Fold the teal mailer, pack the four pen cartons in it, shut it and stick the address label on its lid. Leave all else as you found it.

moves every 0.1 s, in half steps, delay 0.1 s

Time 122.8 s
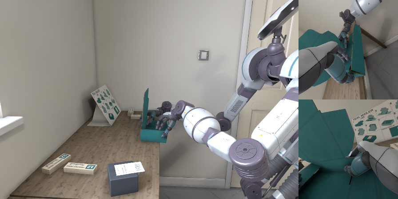C514 R492634600476550417404476513000t523546653i533565655m508562651e637633614 L517627546452588504525518405062t521483653i529401655m506401655e588597413

Lt501499501
hold
hold
Rt503530487m499489493 L493502496496508499500t501499500
L487502490493516496500
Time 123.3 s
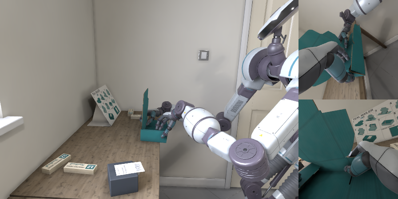C514 R492634600476550417404476513000t523546653i533565655m508562651e637633614 L517627546452588504525518405062t521483654i530401655m506401655e588597413

L480502486490520493500
Rm501491494 L480504486490522493500
L481506488490522490500t500501500
L481508488490522490500
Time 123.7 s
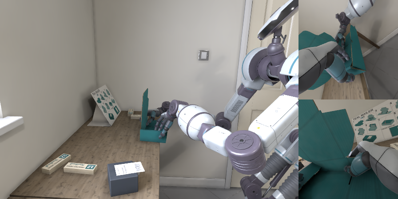C514 R492634600476551417404476513000t524546653i533565655m507562651e637633614 L514628543457590505510510401061t522483653i530401654m506401655e581586411

L481512491488522489500
L481514493490520490500e471460514
L482518502491518489500
L480518509493516490500
